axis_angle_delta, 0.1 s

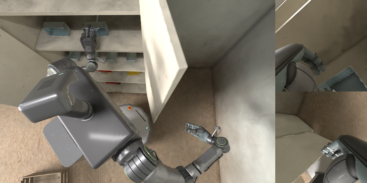R 410 -370 881, -54 81 -22, 43 5 -90, 114, tips 18 -13 147, 25 124 148, 5 125 149, -15 125 145, -33 123 122. L 339 542 1198, 68 73 -8, -6 -5 -100, 39, tips 18 -28 148, 28 -84 149, 8 -84 149, -12 -48 79, -25 -46 71. Camera 182 -205 1994, 12 25 -96, 75 -65 -8

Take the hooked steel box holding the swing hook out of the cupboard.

right position: 0.0 0.0 0.0
left position: 1.1 1.2 -0.1; rotation: 0.02 0.04 1.00 1.5; gripper: 3.2; thumb: 0.0 -0.4 0.0; index: 0.0 0.4 0.0; middle: 0.0 0.4 0.0; ring: 0.0 0.0 -0.1; little: 0.1 0.0 0.0
